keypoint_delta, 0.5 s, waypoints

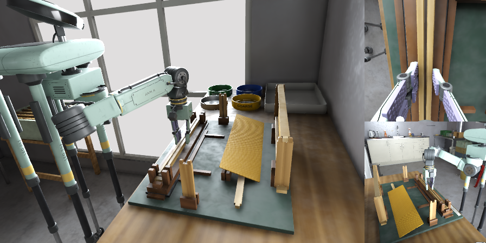R -43 443 829, 0 100 0, 95 0 -32, 24. Base. Camera 514, -4 41 91, 99 10 0

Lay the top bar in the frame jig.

R500510500523501493477501508 B500500500
